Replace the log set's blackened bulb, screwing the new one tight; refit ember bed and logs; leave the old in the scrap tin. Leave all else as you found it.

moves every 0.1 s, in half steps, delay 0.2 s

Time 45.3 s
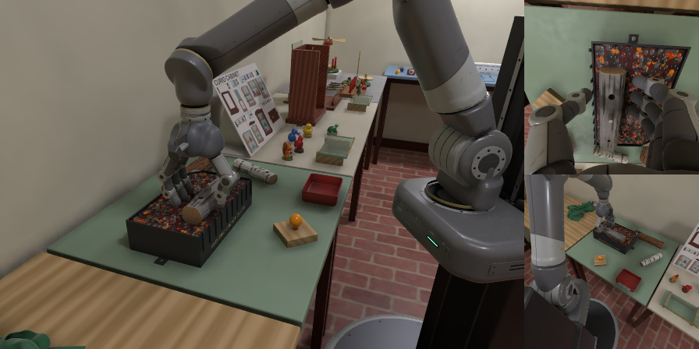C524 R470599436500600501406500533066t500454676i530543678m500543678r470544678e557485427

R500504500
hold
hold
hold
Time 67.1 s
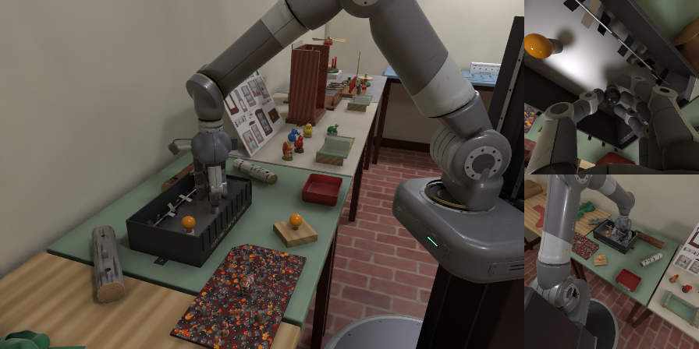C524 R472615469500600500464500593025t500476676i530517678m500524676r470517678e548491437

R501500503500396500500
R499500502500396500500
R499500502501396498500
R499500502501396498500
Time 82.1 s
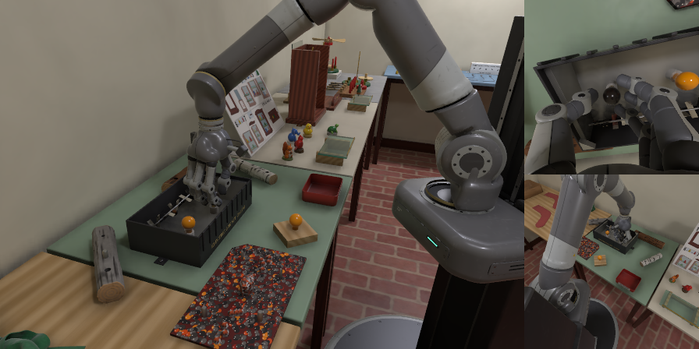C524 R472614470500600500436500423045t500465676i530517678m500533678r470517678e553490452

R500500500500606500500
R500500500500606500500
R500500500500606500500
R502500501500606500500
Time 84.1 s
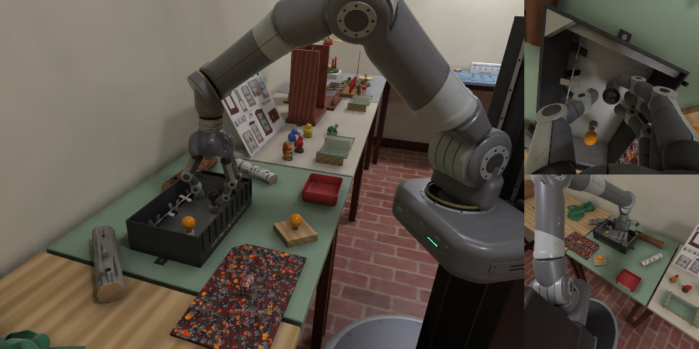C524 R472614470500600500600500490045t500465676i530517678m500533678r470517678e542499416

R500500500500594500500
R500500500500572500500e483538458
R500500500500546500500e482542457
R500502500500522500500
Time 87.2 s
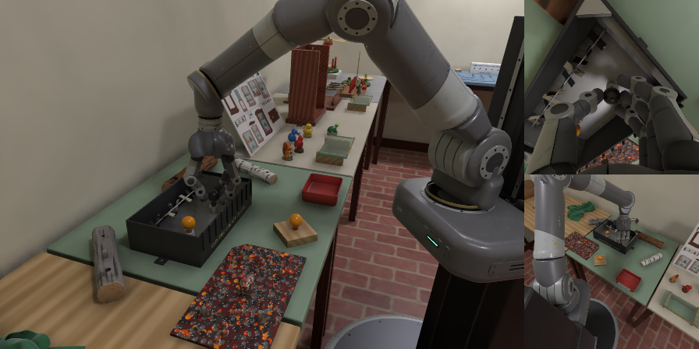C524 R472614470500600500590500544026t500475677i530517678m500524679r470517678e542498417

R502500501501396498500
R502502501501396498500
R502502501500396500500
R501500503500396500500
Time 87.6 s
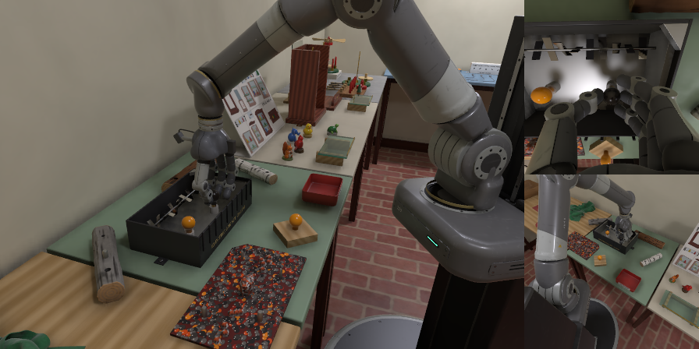C524 R472614469500600500530500595026t500475677i530517678m500524679r470517678e545494426

R501500503500396500500
R501502503500396500500
R501502503500396500500
R499502502501396498500
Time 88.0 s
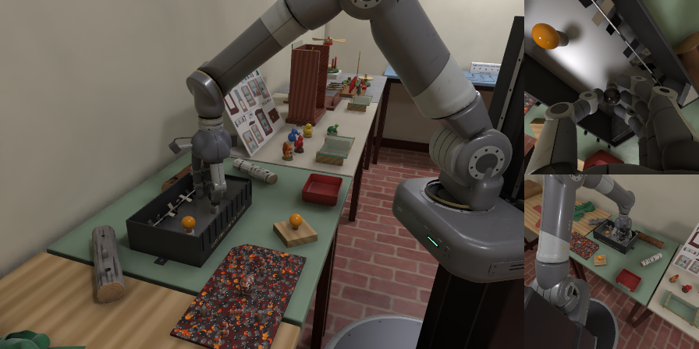C524 R472614469500600500452500588026t500475677i530517678m500524679r470517678e548491434

R499502502501396498500
R499502502500394500500
R499502502500394500500
R499502502500396500500
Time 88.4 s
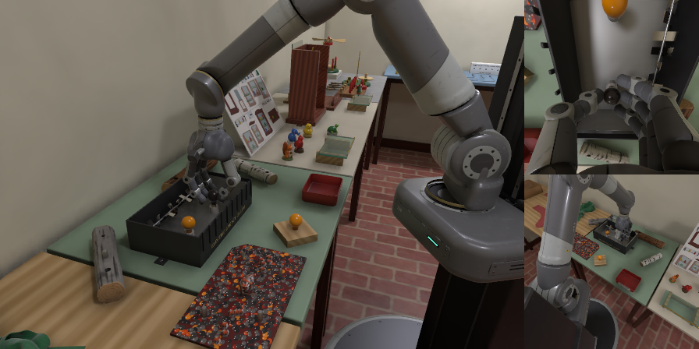C524 R472614469500600500404500526026t500475677i530517678m500524679r470517678e550490440

R499502502500396500500
R499502502500396500500
R499502502501396498500
R498502499501396498500
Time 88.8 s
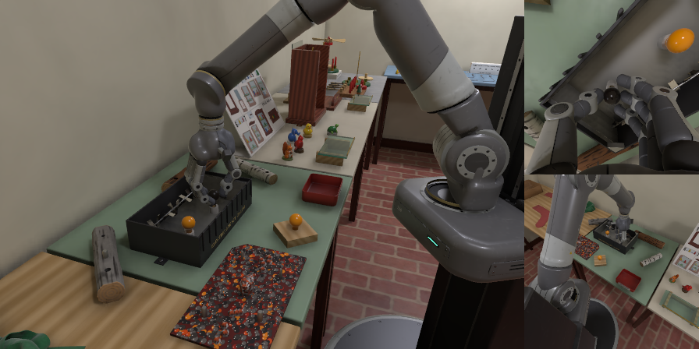C524 R472614469499600500415500448026t500475677i530517678m500524679r470517678e552490447

R498502499498396499500
R500502500498396499500
R500502500500396500500
R500502500500396500500
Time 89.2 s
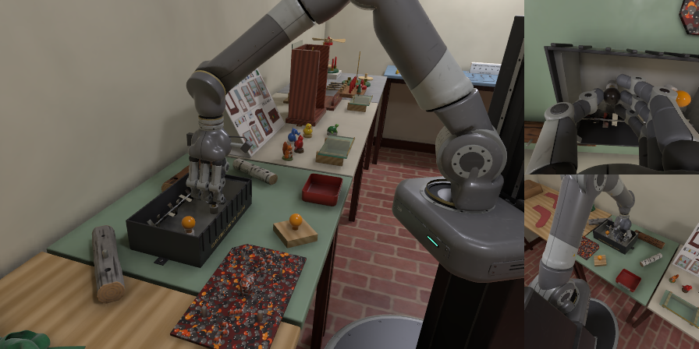C524 R472613470500600500479500402026t500475677i530517678m500524679r470517678e553490453

R500502500500400500500
R500502500500408500500
R500500500500430500500
R500500500500456500500
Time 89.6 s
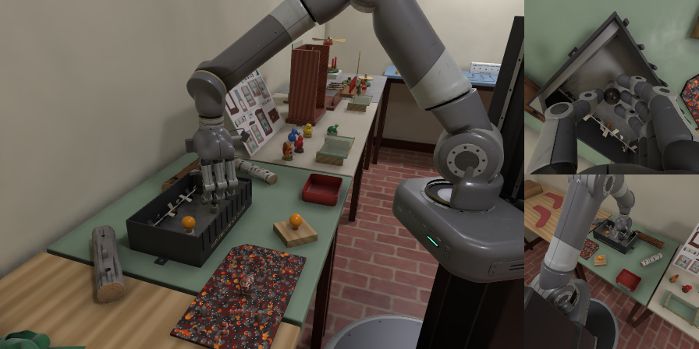C524 R472613470500600500555500416026t500475677i530517678m500524679r470517678e555491459

R500502500500480500500
R500502500500494500500
hold
hold
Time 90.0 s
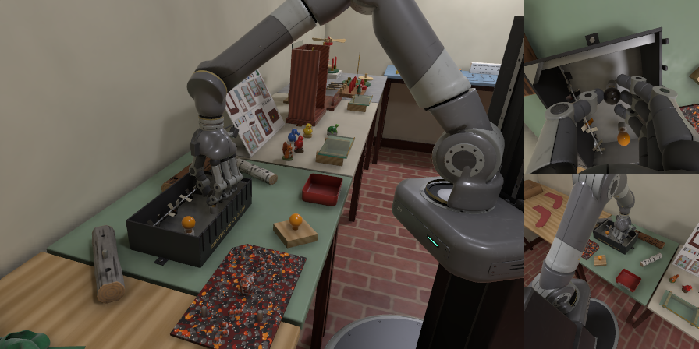C524 R472613470499600500582500443026t500475677i530517678m500524679r470517678e555491462

R500494500
R500488500
R500482500
R500478500
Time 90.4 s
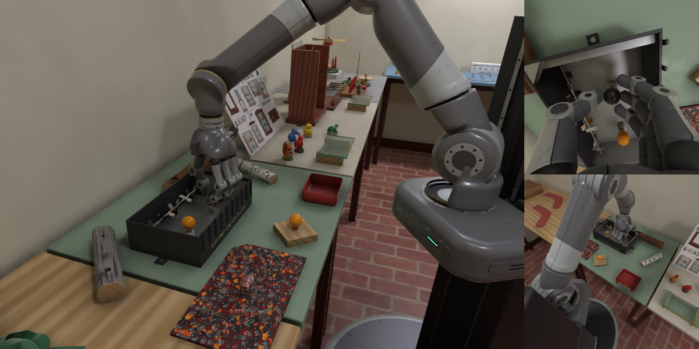C524 R472613470500600500582500443026t500475677i530517678m500524679r470517678e556491462

R500468500
R500460500
R501466498
R500478500
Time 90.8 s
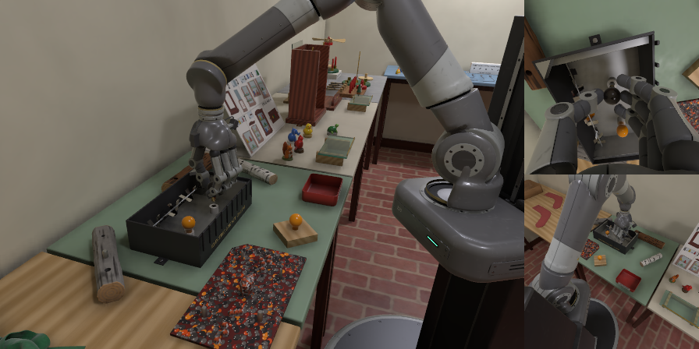C524 R472607470499600500582501443026t500475677i530517678m500524679r470517678e558489461

R500488500
hold
hold
hold
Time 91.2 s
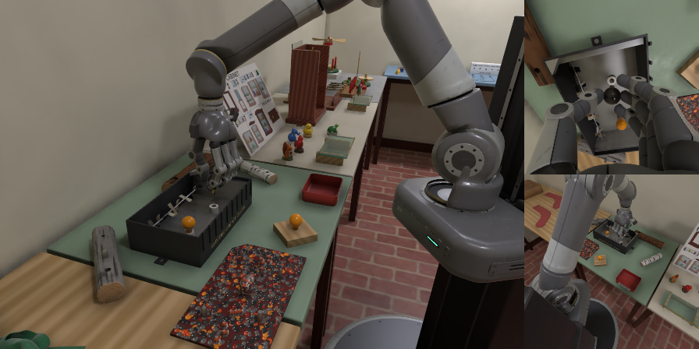C524 R472602470499600500582501443026t500475677i530517678m500524679r470517678e560488460

hold
R500490500
R504476501501502498500
R517460506499510497500
R534452512497520497500
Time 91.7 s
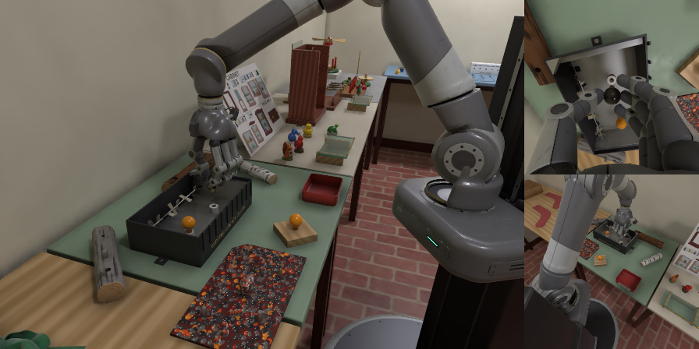C524 R472601470500600500582500442026t500475677i530517678m500524679r470517678e560487460

R554464522494532493500
R567482527492540493500
R571496528492542493500
R573500529492542493500
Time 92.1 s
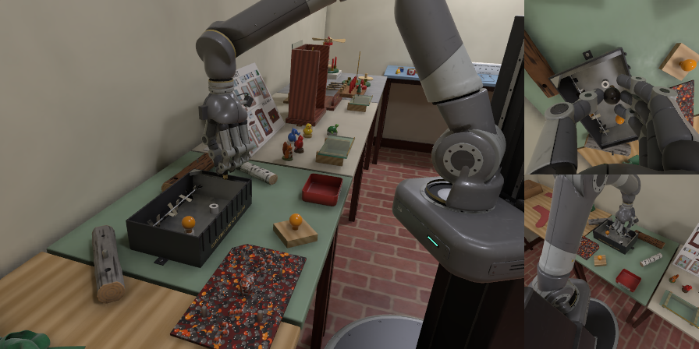C524 R482593473503600497569496428026t500475677i530517678m500524679r470517678e567483458

R573500529490542492500
R571500528489540494500
R571500528489540496500
R571500528491540497500
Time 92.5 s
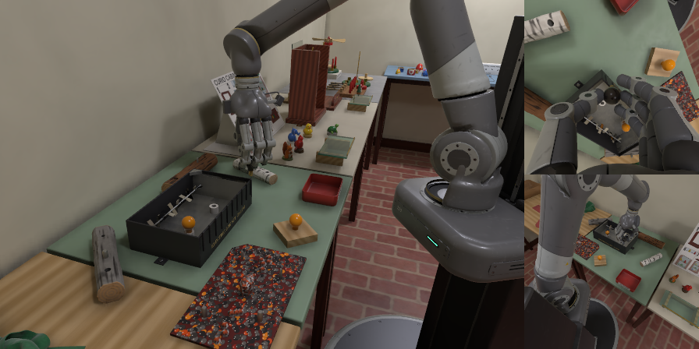C524 R498592479505599489542488410026t500475677i530517678m500524679r470517678e575479457

R571500528491540497500
R569500527491540497500
R569500527490540498500
R570500525490540498500
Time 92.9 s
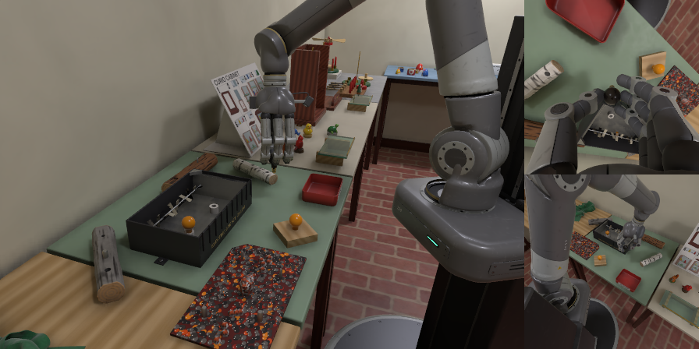C524 R513592485502598480513480403026t500475677i530517678m500524679r470517678e584476455

R570500525490538498500
R569502527489538500500
R569508527489538502500
R568518525491538501500
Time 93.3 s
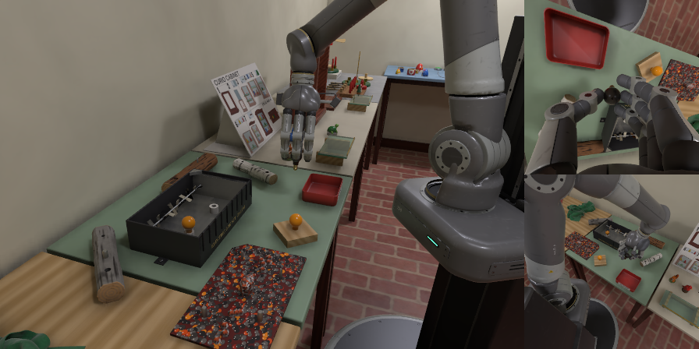C524 R528592491495596473483472405026t500475677i530517678m500524679r470517678e592473452

R565538521491536501500
R559558519493532502500
R543570516495524502500
R524570509497514501500
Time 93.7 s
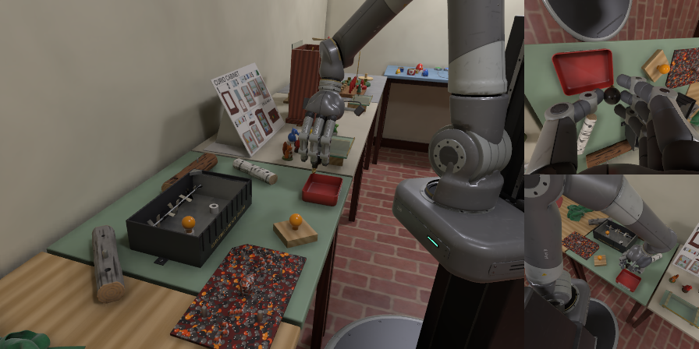C524 R543599496484594469458465417026t500475677i530517678m500524679r470517678e596473452

R509558503
R502544501
R500532500502500501500
R500522500
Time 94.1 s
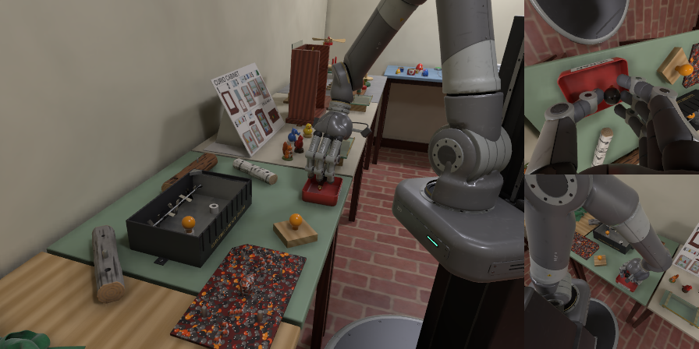C524 R547613498480593468451463422026t500475677i530517678m500524679r470517678e594475461

R500512500
hold
hold
R501500498t500500499m500498499
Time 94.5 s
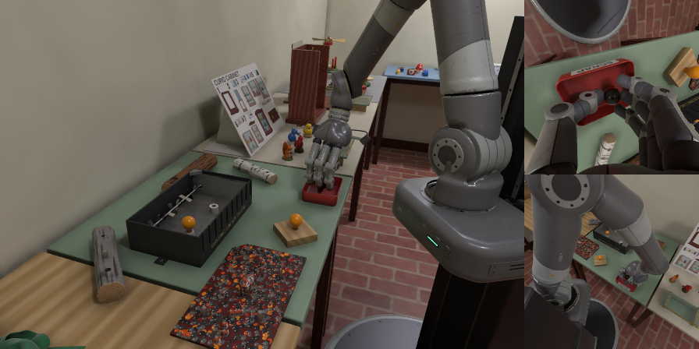C524 R547617498480593469451463421026t500475677i530517678m500524679r470517678e592477464

R501498498t500500499m500499500
R500498500t500499500i500501500m500501500r500501500
Rt500499500i500503500m500501500r500503500
R500496500t500497500i500504500m500503500r500504500
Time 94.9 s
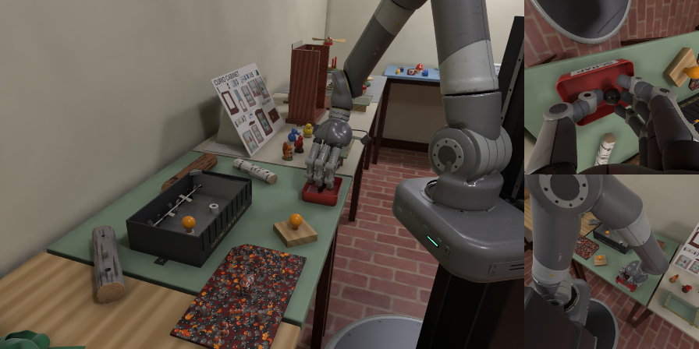C524 R548617498480593469451463421028t500474676i530517678m500526679r470517678e592477464

R500492500t500496500i500505500m500504500r500505500
R500486500t500489499i500514500m500510499r500514500
R498476499t500491499i500514500m500508499r500514500
R496460492501496498500m500504499
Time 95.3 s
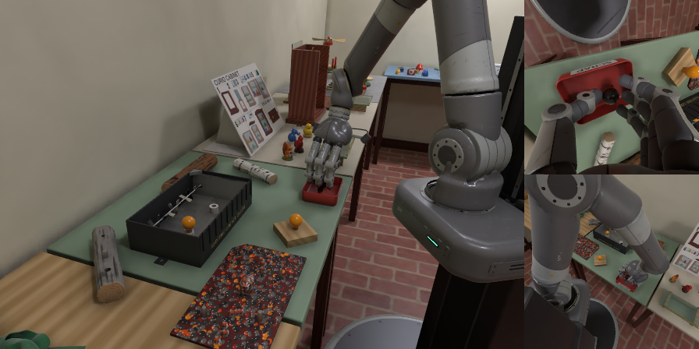C524 R548615498480593469451463421035t500471677i530521678m500529679r470521678e592476463

R490448479503492497500t500498500
R480462456508484496500
R471486434511476493500r500501500
R464498425513474494500
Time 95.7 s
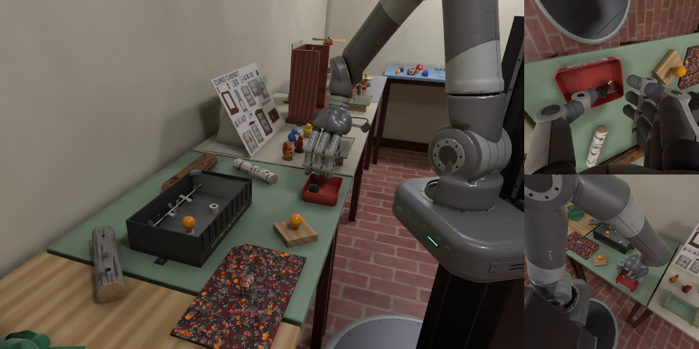C524 R546606495483594470454466418048t500463676i530534678m500535678r470534678e595474456

R464498423515472495500
R466498424515472495500
R464500423515472495500
R464500423514470497500
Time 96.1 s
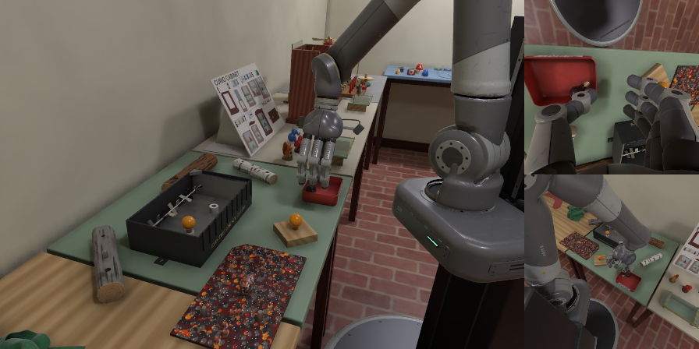C524 R539606478493597478470477407048t500463676i530534678m500535678r470534678e597472445

R465498421515470499500
R465498421515472499500
R467500422515472499500
R470500431513476500500
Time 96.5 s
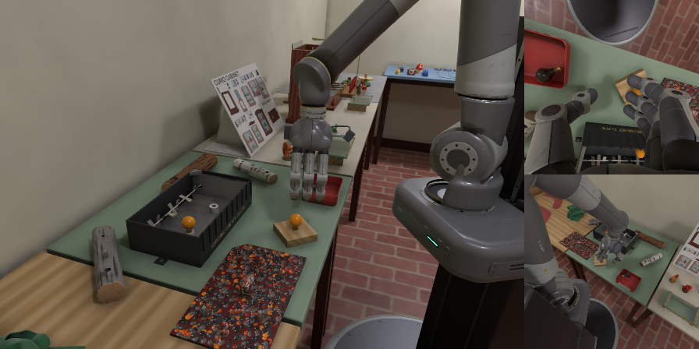C524 R531606461499599490492490401048t500463676i530534678m500535678r470534678e598471438

R476500444510480502500
R483500464506486502500
R490500479502492501500
R496500492
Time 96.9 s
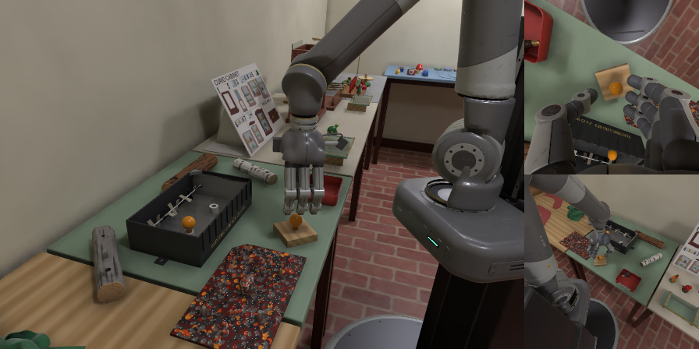C524 R525606447500600499509499400048t500463676i530534678m500535678r470534678e598471435

R499500497
hold
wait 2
R500510500
R501522498
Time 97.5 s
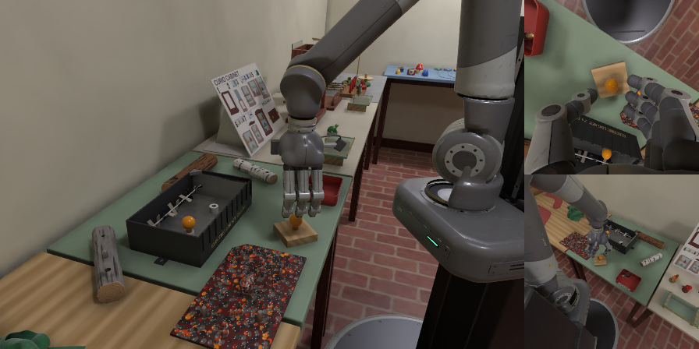C524 R524606445500600500511500401048t500463676i530534678m500535678r470534678e597471435

R501534498
R503542499
R502538501
R500526500
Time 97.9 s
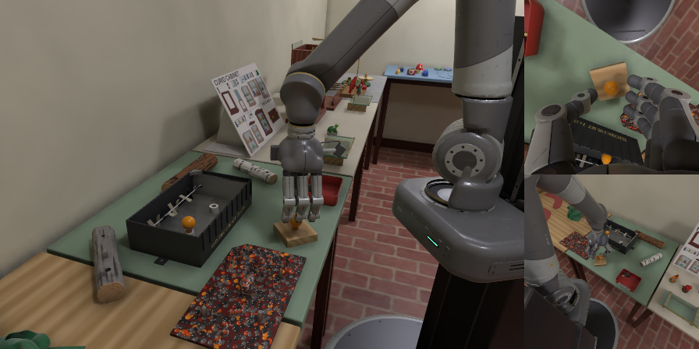C524 R524610445500600500511500401048t500463676i530534678m500535678r470534678e594471437

R500512500
hold
hold
hold
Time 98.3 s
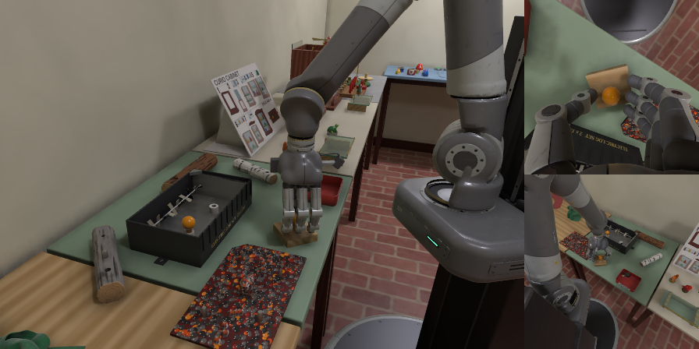C524 R524616445500600500511500401048t500463676i530534678m500535678r470534678e589472440

hold
Rt500512500i500491501m500490500r500492501
hold
Ri500491501r500491501
Ri500489499r500490500
Rt500503500i500490499m500498500r500489499
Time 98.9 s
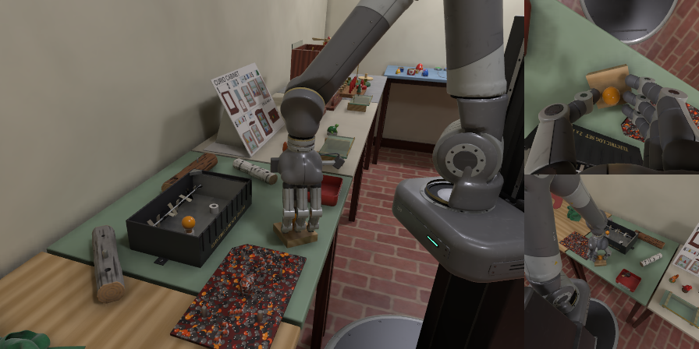C524 R524616445500600500511500401034t500470676i530529679m500528678r470529679e589472440

Rt500504500m500496500r500492499
Rt500506499m500494499
Rt500507499m500492499
Rt500507498m500491498
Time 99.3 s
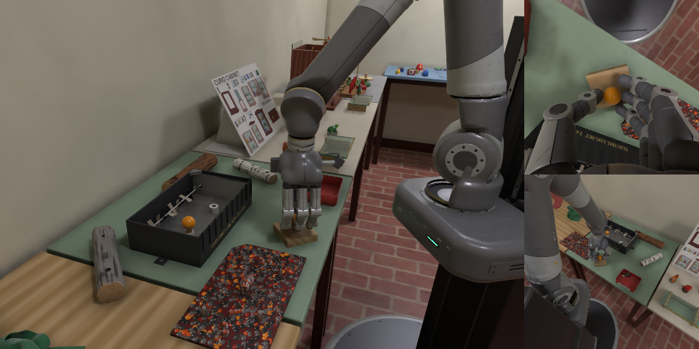C524 R524616445500600500511500401029t500474676i530518678m500526679r470518678e589472440

Rt500506497m500490497
hold
hold
R500492500
